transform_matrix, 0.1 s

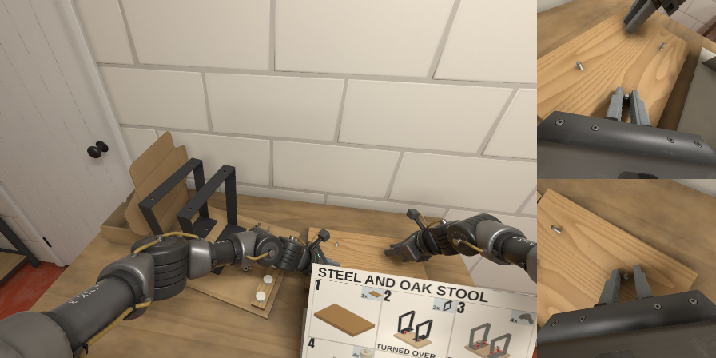R 727 -275 40, 40 40 -83, 71 -71 0, 24. L 624 -103 40, 33 -72 -61, -91 -42 0, 14. Base. Camera 136 16 723, 78 14 -60, 18 -98 0
right matrix: 0.588 0.706 0.396 0.727 0.584 -0.708 0.396 -0.275 0.560 -0.002 -0.829 0.040; gripper: 0.024
left matrix: 0.260 -0.906 0.335 0.624 -0.554 -0.424 -0.717 -0.103 0.791 0.001 -0.612 0.040; gripper: 0.014
base: 0.000 0.000 0.000

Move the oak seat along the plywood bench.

right matrix: 0.589 0.705 0.395 0.727 0.583 -0.709 0.396 -0.275 0.560 -0.003 -0.829 0.039; gripper: 0.000
left matrix: 0.260 -0.905 0.336 0.625 -0.554 -0.425 -0.716 -0.103 0.791 0.000 -0.612 0.040; gripper: 0.000
